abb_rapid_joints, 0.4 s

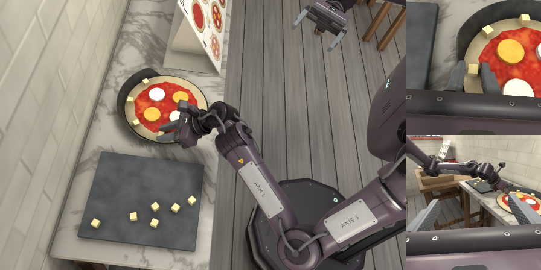R joints -51 55 47 132 -45 51 -138, 340 -196 213, 24 97 -7, 97 -23 10, 110. L joints 30 34 -43 99 -12 -69 -110, 640 181 28, 74 16 -66, 21 -98 0, 25. Torso joints 734. Base. Camera 410 675 905, 12 -52 -85, -93 -37 9
T_ROB_R: MoveAbsJ [-50.7,55.0,46.7,131.8,-45.2,50.6,-137.9], vmax, fine, tool0;
T_ROB_R: g_MoveTo 110.0;
T_ROB_L: MoveAbsJ [30.0,34.0,-43.2,98.9,-11.7,-68.6,-110.0], vmax, fine, tool0;
T_ROB_L: g_MoveTo 25.3;
Set_torso [733.9];
Set_base [0.0,0.0,0.0];

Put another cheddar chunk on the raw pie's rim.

T_ROB_R: MoveAbsJ [-50.7,55.0,46.8,131.9,-45.2,50.5,-137.9], vmax, fine, tool0;
T_ROB_L: MoveAbsJ [19.3,32.8,-20.7,108.8,-29.2,-70.0,-111.7], vmax, fine, tool0;
T_ROB_L: g_MoveTo 32.3;
Set_base [-0.1,0.1,0.0];
